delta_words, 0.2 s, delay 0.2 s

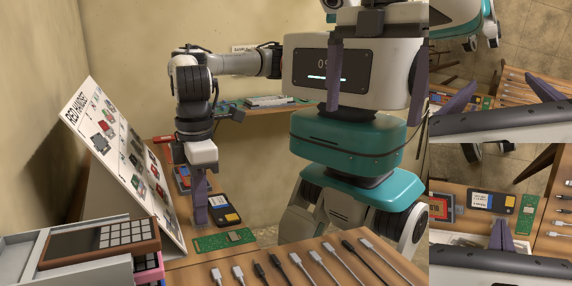R -41 342 528, 0 100 0, 27 0 -96, 1. L 259 139 520, 0 100 0, 62 0 -78, 128. Base. Camera 358, -1 34 94, 100 4 0

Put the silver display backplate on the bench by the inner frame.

R left 1 down 3 away 1 open 13 L right 0 B500500500
